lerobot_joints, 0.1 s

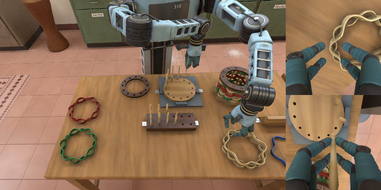R joints 100 -5 -100 110 -84 77 125, 247 98 149, 0 -1 -100, -98 19 0, 3, tips 18 -9 131, 19 10 132, -19 6 130, -19 -6 130. L joints 87 16 -107 47 -80 75 48, 611 166 77, 0 0 -100, 95 32 0, 31, tips 19 24 131, 19 -23 131, -19 -23 131, -19 23 131. Torso joints 725. Base. Camera 894 -263 742, -64 9 -76, 20 98 -5
{"right_j1.pos": 100.5, "right_j2.pos": -5.0, "right_j3.pos": -99.7, "right_j4.pos": 110.3, "right_j5.pos": -83.7, "right_j6.pos": 77.0, "right_j7.pos": 124.7, "right_grip.pos": 2, "right_thumb_x.pos": 18.5, "right_thumb_y.pos": -9.3, "right_thumb_z.pos": 131.0, "right_index_x.pos": 18.6, "right_index_y.pos": 9.6, "right_index_z.pos": 131.6, "right_middle_x.pos": -18.6, "right_middle_y.pos": 5.5, "right_middle_z.pos": 129.9, "right_ring_x.pos": -18.6, "right_ring_y.pos": -5.9, "right_ring_z.pos": 130.1, "left_j1.pos": 87.2, "left_j2.pos": 16.4, "left_j3.pos": -106.9, "left_j4.pos": 47.2, "left_j5.pos": -79.7, "left_j6.pos": 75.4, "left_j7.pos": 48.2, "left_grip.pos": 28, "left_thumb_x.pos": 18.6, "left_thumb_y.pos": 23.7, "left_thumb_z.pos": 131.2, "left_index_x.pos": 18.6, "left_index_y.pos": -23.3, "left_index_z.pos": 131.4, "left_middle_x.pos": -18.6, "left_middle_y.pos": -23.4, "left_middle_z.pos": 131.4, "left_ring_x.pos": -18.6, "left_ring_y.pos": 23.4, "left_ring_z.pos": 131.4, "t1.pos": 724.7, "forward.pos": 0.0, "left.pos": 0.0, "turn_left.pos": 0.0}

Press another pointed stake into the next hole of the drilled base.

{"right_j1.pos": 96.3, "right_j2.pos": -7.9, "right_j3.pos": -106.2, "right_j4.pos": 108.7, "right_j5.pos": -89.3, "right_j6.pos": 71.9, "right_j7.pos": 127.7, "right_grip.pos": 0, "right_thumb_x.pos": 18.5, "right_thumb_y.pos": 0.0, "right_thumb_z.pos": 127.1, "right_index_x.pos": 18.6, "right_index_y.pos": -5.9, "right_index_z.pos": 124.6, "right_middle_x.pos": -18.6, "right_middle_y.pos": -4.4, "right_middle_z.pos": 125.1, "right_ring_x.pos": -18.6, "right_ring_y.pos": 4.1, "right_ring_z.pos": 125.4, "left_j1.pos": 87.2, "left_j2.pos": 16.4, "left_j3.pos": -106.9, "left_j4.pos": 47.1, "left_j5.pos": -79.7, "left_j6.pos": 75.3, "left_j7.pos": 48.2, "left_grip.pos": 28, "left_thumb_x.pos": 18.6, "left_thumb_y.pos": 23.5, "left_thumb_z.pos": 131.3, "left_index_x.pos": 18.6, "left_index_y.pos": -23.7, "left_index_z.pos": 131.5, "left_middle_x.pos": -18.6, "left_middle_y.pos": -23.6, "left_middle_z.pos": 131.5, "left_ring_x.pos": -18.6, "left_ring_y.pos": 23.7, "left_ring_z.pos": 131.4, "t1.pos": 724.7, "forward.pos": -0.1, "left.pos": -0.1, "turn_left.pos": 0.0}
